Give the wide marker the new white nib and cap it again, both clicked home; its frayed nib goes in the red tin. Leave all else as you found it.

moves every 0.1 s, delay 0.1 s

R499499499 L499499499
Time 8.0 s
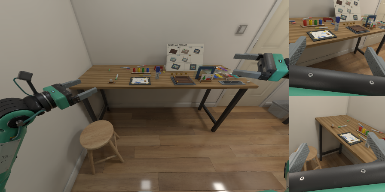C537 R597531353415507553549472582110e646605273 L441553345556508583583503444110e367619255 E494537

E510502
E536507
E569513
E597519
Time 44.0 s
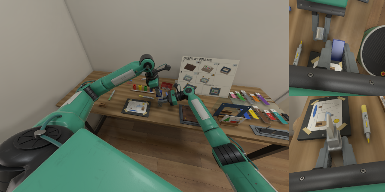C544 R528630376410542509510500600018e591614279 L530603369537593496490499400019e427591353 E528544

L510519516
L504523505
L501521500
L500514499
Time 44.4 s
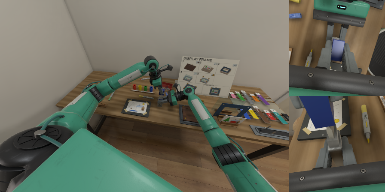C544 R528630376410542508509500600018e591614279 L533611375538593496490500400019e429594353 E528544

L501507499
L501502499
hold
hold
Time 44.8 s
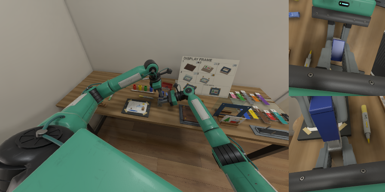C544 R528630376410542508509500600018e591614279 L533615375538593497490500400019e428595352 E528544

L500498498
L501498498
hold
L501500499
L500502499
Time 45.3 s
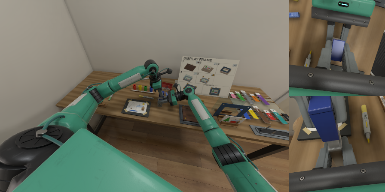C544 R528630376410542508509500600018e591614279 L534615375538593497490500400019e429595352 E528544

L500503498
L500504498501499499500
L501504498
L501503499500500500500
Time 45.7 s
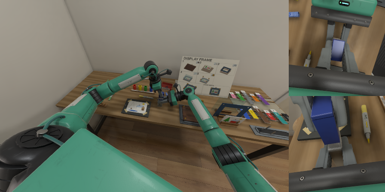C544 R528630376410542508509500600018e591614279 L533616375539592498491501400019e428596351 E528544

hold
hold
L500498498
L500499498
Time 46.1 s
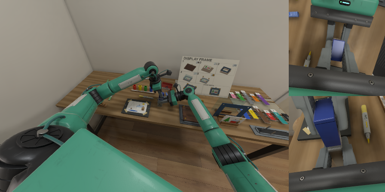C544 R528630376410542508509500600018e591614279 L534617375538592497491501400019e428596351 E528544

L500503499
L500507499
L501507499
L501505499
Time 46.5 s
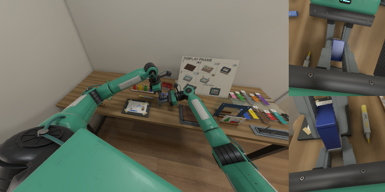C544 R528630376410543508510500600018e591614279 L534619375538592497491501400019e428597351 E528544

L501506499
L501508499
hold
L502507499
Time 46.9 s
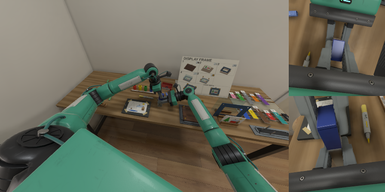C543 R528630376410543509510500600018e592614279 L534619375538592497491501400019e428597351 E528544

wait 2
L501503499
L500500499
L500498499
L500497498
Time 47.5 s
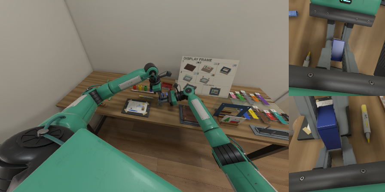C544 R528630376410543509509500600018e591614279 L534619375538592497491500400019e428597351 E528544

L500497498
hold
hold
L500498499500500500526
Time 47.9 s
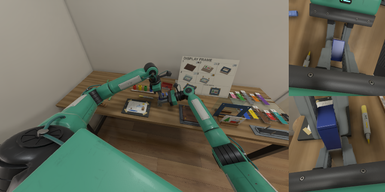C544 R528630376410543509509500600018e592614279 L533619375538592497491501400019e428597351 E528544

hold
hold
hold
R500499498501500500532 L501497498
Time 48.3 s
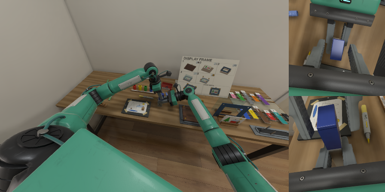C544 R528630376410542508509500600018e591614279 L533619375538592497491501400045e428597351 E528544

L500488498
R501499499500500500500 L499478498
L495467497
R502498498 L489461494
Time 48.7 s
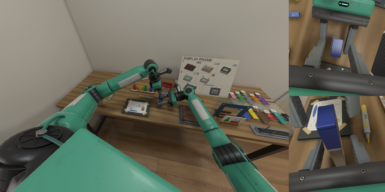C544 R528630376410542509509500600050e592614279 L533612375538592497491501400045e428595352 E528544

R510494497 L479462489
R520489496 L471467485
R531483496 L467472483
R538479494 L467475484
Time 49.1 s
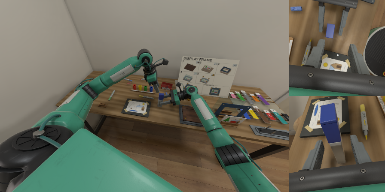C544 R536626375410543509510500600050e596613278 L521596369539592497491501400045e419587352 E528544

R533471489 L474481487
R524465483e524493492 L482486490
R515460480e523494491 L491492494
R510461479e518495492 L497497497
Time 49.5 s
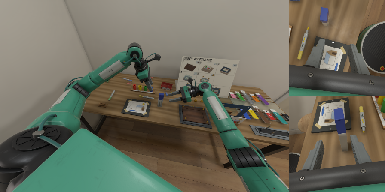C544 R547614370410543509510500600050e604611275 L513590366539592497491501400045e413584351 E528544

R507467483e513495495
R504477487
R502488492
hold
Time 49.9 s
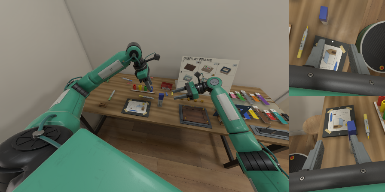C544 R549602364410543509510500600050e611610272 L513590366538592497491500400045e412584351 E528544

hold
R500499499
hold
hold
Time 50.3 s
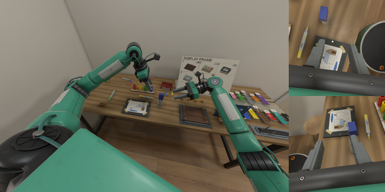C544 R549602364410543509509500600050e611609272 L513590366538592497491500400045e412584351 E528544

hold
hold
hold
hold
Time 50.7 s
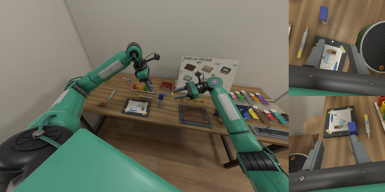C544 R549602364410543509509500600050e611609272 L513590366538592497491500400045e412584351 E528544

done
